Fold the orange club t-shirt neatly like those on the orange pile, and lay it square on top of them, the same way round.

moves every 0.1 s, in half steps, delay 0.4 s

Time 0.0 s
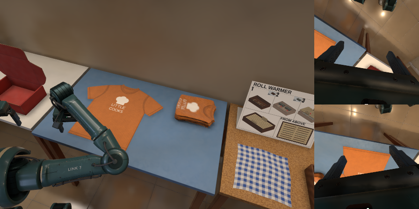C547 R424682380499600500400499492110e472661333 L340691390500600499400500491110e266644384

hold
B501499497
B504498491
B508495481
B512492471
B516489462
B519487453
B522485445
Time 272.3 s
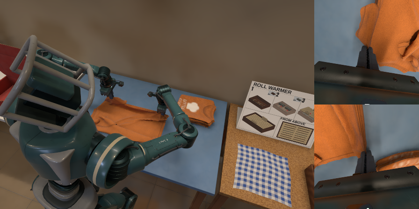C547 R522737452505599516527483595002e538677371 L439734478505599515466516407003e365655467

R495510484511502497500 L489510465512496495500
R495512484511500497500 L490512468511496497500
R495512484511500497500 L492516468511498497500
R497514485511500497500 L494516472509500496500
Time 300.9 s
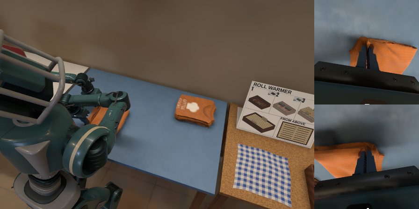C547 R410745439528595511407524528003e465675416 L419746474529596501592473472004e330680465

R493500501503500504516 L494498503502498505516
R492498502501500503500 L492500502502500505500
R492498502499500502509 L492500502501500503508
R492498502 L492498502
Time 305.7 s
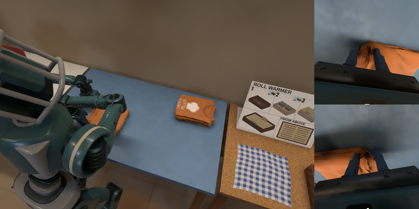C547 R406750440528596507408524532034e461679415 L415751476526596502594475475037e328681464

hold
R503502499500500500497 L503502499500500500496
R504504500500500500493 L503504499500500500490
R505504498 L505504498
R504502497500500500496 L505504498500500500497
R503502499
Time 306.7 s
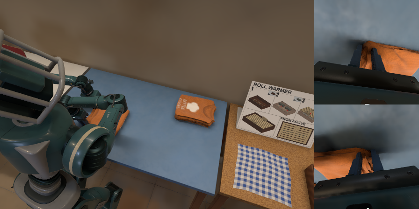C547 R407750439528596507408524532023e462679415 L416752475526597502594475475025e330681465

R505502498500500500495 L503504499500500500495
R505502498 L503502499
R505502498499500502496 L503502499500500500496
R507502499 L505502498
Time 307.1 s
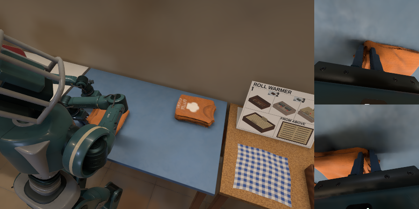C547 R408750439528596507408524532016e462679415 L417751475526596502594475475017e330682465

R505502498
L503504499
hold
R503504499498500499496 L500504500499500502497
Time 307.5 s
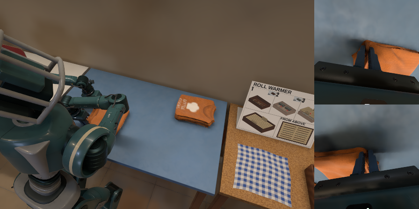C547 R409750439527596507408524532010e464679415 L418751475527596502593475475010e331682465

L500502500
R502504501500500500500
L503504499
L503504499500500500497
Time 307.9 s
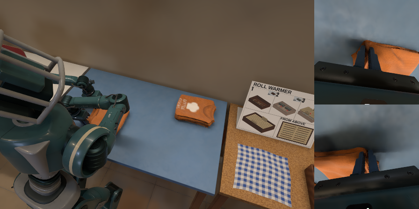C547 R409750438527596507408524532008e464679415 L419751475527596502593475475008e331682465

R501504498
hold
hold
hold
hold
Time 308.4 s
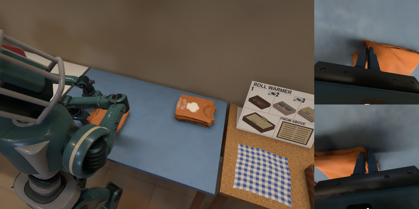C547 R409750439528596507408524532008e464679415 L419751475526596502594475475007e332682465

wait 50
L497502501501500503507
L493500501501500503515
L493500501500502504500
L492498502499502506512
L492498502496500507500
L492500502496500507508
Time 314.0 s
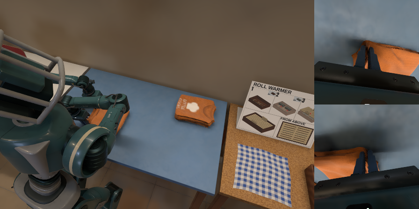C547 R409750439528596508408524532008e464679415 L418751475525597502594476475013e332682465

L492502502497502505500
L492502502497502505504
L492502502
L495502502
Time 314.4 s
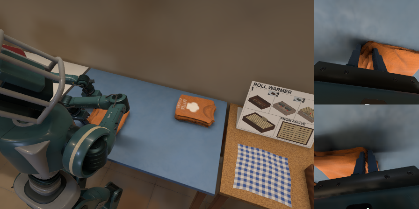C547 R409750439528596507408524532008e464679415 L417751475521598501595479475034e332681465

hold
hold
hold
L500504500
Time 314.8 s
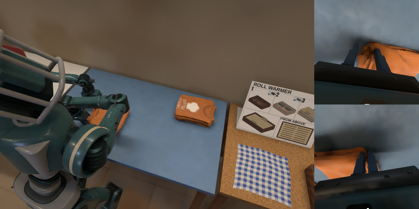C547 R409750439528596507408524532008e464679415 L415751476518598499595482474042e333681466

L500506500500500500496
L502508501
L503506499499500497495
L504506500
L504506500498500495496
L505506498498500495500
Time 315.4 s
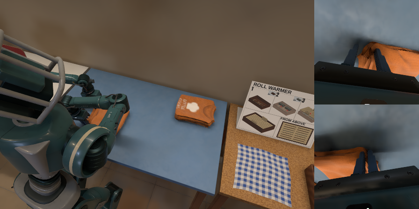C547 R409750439528596507408524532008e464679415 L415751476519598499595482474039e332681465

L503506499498500495497
L505506498497500494500
L507506499498500492495
L508506498497500489500
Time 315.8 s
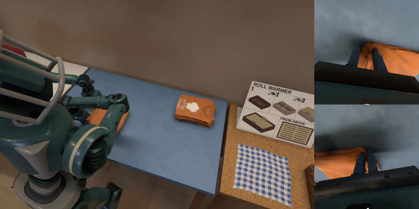C547 R409750438528596508408524532008e464679415 L416752476521598498594479475030e332681465

L505506498497500489496
L508506498497500489500
L507506499498500492500
hold
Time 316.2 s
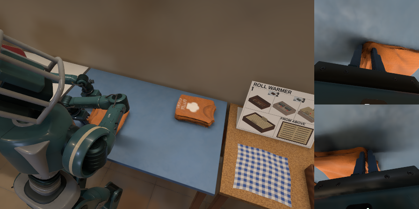C547 R409750438528596508408524532008e464679415 L416752475525597497594475475023e331682465

hold
L508506498498500495495
L510506498498500492490
L505504498498500492500
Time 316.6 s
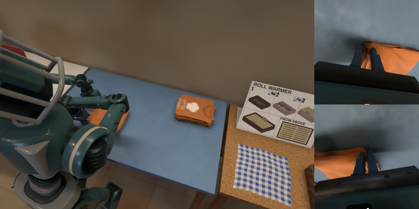C547 R409750438528596508408524532008e464679415 L417751475531595495592469476021e328683464

L503504499498500492497
L503502499
L505502498497500496500
hold
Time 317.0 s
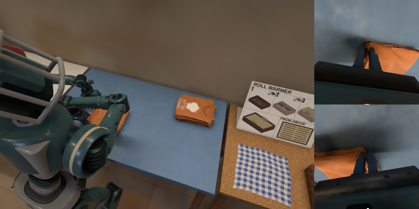C547 R409750439528596507408524532008e464679415 L418752475534594494591466476012e328683464

L503502499500500500497
L500502500500500500500
hold
hold
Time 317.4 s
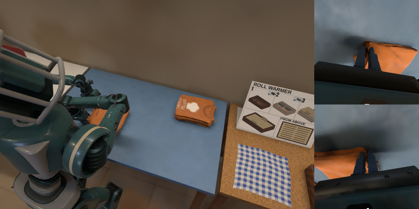C547 R409750438528596508408524532008e464679415 L418751475537592493589462477010e327684463

hold
hold
hold
L501502498
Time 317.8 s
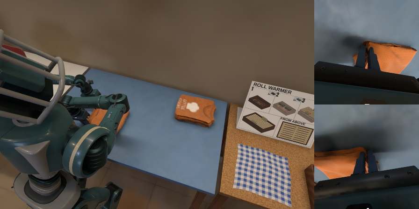C547 R409750439528596507408524532008e464679415 L419751475538592492589461477008e327684463

hold
hold
L500502500
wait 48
R502498501 L500496500
R503494499499500502500 L502492501501500503500
R503488499 L502486501503500504500e508488506
R503486499501500503500 L503484499503500504500e505482507
R501484498501500503500 L501482498502500505500e506488506
R500482500501500503500 L502482501502500505500e509492505
R500484500501500503500 L502484501
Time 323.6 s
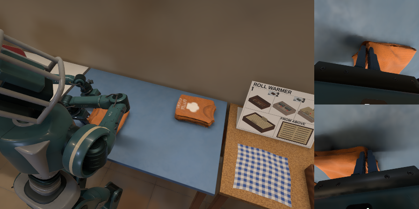C547 R410749438527596507408523532007e465678415 L419750475537593493590463476008e327683463

R502488501 L500488500501500503500
R500494500 L500494500
R500498500
L500500500
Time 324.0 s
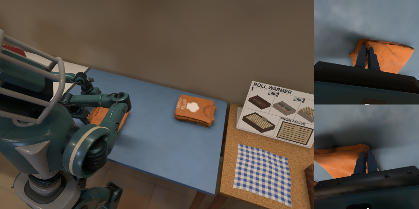C547 R410745438525596508408522532007e467677415 L419747475534594494591466476007e328681464

hold
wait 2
R500496500 L498506499500498504500
R503490499 L498510499498496508500
R504484500501500503500 L498514499496496512500
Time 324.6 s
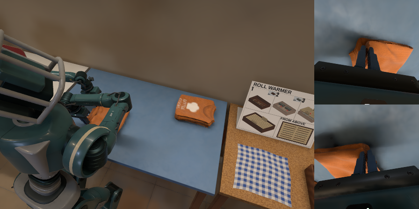C547 R410744438525597508408521532007e467676415 L419745475533594494591467476007e329680465

R504484500 L498516499496498512500
R504482502 L498516499501498512500
R505480503 L498514499502500508509
R506480501502500501500 L496510500503500506500
R508480502501500503500 L493506501502500505513
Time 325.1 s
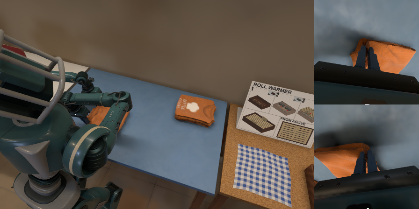C547 R410742438524597508407520532007e469675415 L419747475528596494593471478007e331680465

R508480502 L492502502502500505500
R508480502 L489500503502500505511
R508482502 L487500502
R507484504 L487500502501500503511
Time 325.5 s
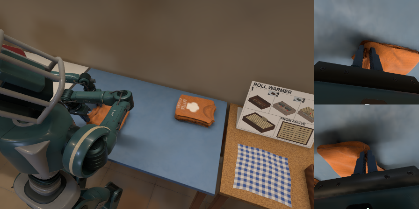C547 R411738439523597509407519532007e470673415 L418750474522597495595478478016e334681466

R505488503501500503500 L489502503501500503500
R505490503 L489502503
R504494502
hold
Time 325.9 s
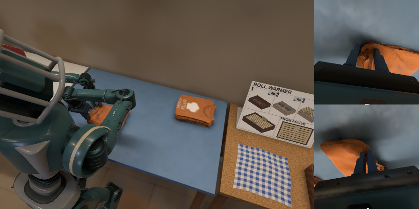C547 R413734439522597509407518532007e473670415 L416750475518598496596481478036e333680466

hold
L503504499502500501496
L504506500501500503492
L505506498
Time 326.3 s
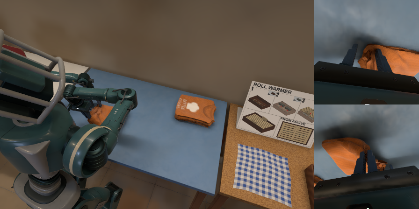C547 R414732440521597509407517532007e474669414 L414750475517598496596482478046e332680466

L504504500500500500496
L503502499
L503502499499500497496
L505502498498500495500
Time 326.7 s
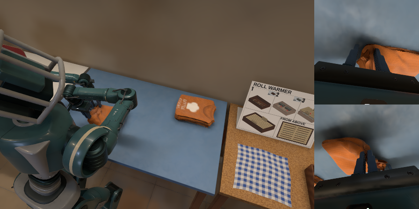C547 R414732440521597509407517532007e474669414 L415751475516599496596483478038e333680466

L504502500498500495495
L504502500498500495500
L503502499497500494496
L504502497498500492500
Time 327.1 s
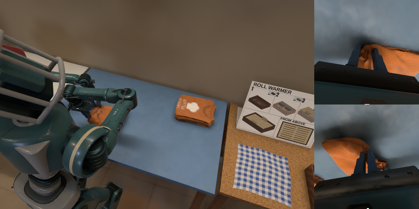C547 R414732440521597509407517532007e474669415 L415751475518598496596482478030e334681466

L503502499498500492496
L505500498498500492500
L504502500498500492495
L505502498498500492500
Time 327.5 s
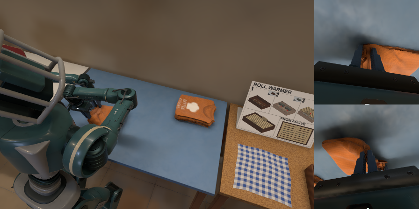C547 R414732440521597509407517532007e474669415 L416751475522597494595477478022e332681465

L504502500497500494496
L505500498498500495500
L505500498499500497497
hold
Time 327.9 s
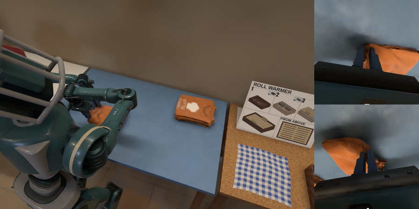C547 R414732440521597509407517532007e474669415 L417751475528596492593471479014e330682465

hold
hold
L500502500500500500497
hold
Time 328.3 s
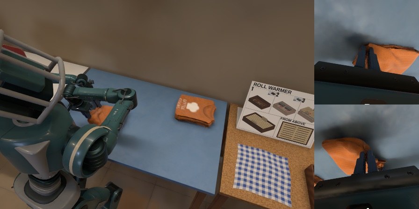C547 R414732440521597509407517532007e474669415 L418751474531595491592468479008e329683464

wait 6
L500496500
L503490499
L504484500
L505482498
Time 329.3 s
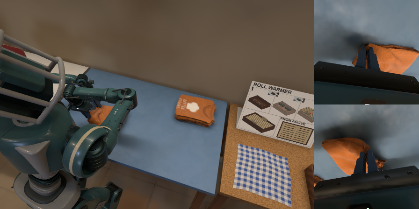C547 R414732440521597509407517532007e474669415 L418751474531595491592468479006e330683464

L506482497
L510486494
L513490493
L510494494
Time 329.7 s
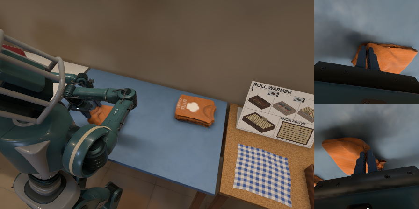C547 R414732440521597509407517532007e474669415 L419749474531595491592468479006e330682464

L506496497
hold
hold
hold
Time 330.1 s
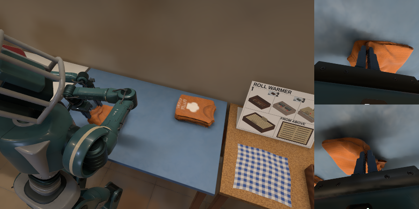C547 R414732440521597509407517532007e474669415 L421746473531595491592468479006e331681465

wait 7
L497502496503504504500
L494504494506506510510
L494504494507506513500
L492504498507504513521
L487504500503502511500
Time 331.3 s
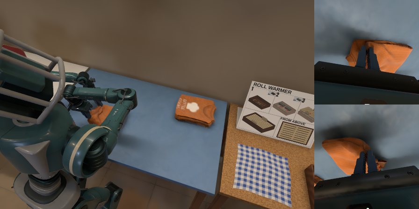C547 R414732440521597509407517532007e474669415 L421746473531595491592468479006e331681465

L483502502502502505519
L483500502501502503500
L484500505502504501519
L486502504501504498500
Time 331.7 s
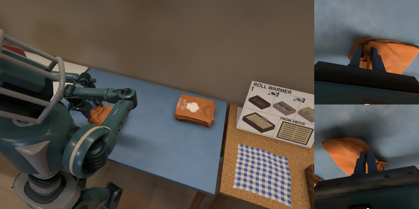C547 R414732440521597509407517532007e474669415 L420747472522597495594477474029e334680466

L486504504498502495507
L490506502495500488500
L495508502494498481500
L498508499495498479500e468506488
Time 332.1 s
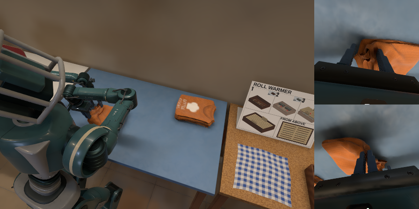C547 R414732440521597509407517532007e474669415 L416747473520598495594479471057e332680466

L498508499496500482500e473502490
L500506500497502489500
L503504499497500496497
hold
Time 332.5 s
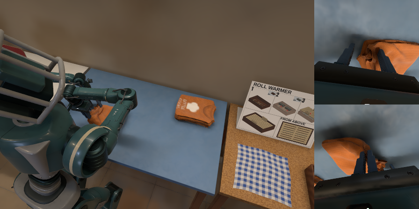C547 R414732440521597509407517532007e474669415 L414749473530595492591469473060e327681464

hold
hold
hold
hold
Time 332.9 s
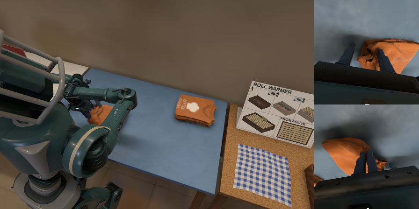C547 R414732440521597509407517532007e474669415 L415749473536593490589462473057e323681463

L500500500499492502500
L499502497498482504497
L500502496500478504500
L503504495500478504496
L505504496500482504500
L505504496500488504496
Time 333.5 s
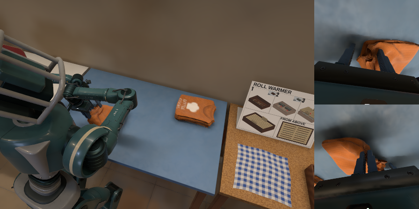C547 R414732440521597509407517532007e474669415 L415749473536593491590463477056e324681463

L504502497501494503500
L505502498502498501496
L504502500
L504502500500500500495
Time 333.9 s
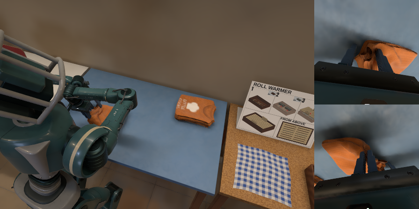C547 R414732440521597509407517532007e474669415 L415750472533594496594467490046e324682463

L504502500
L504502500
L504502500
hold
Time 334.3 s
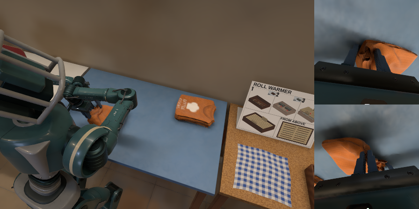C547 R414732440521597509407517532007e474669415 L416751472532595498594468492037e326682463

hold
hold
hold
hold
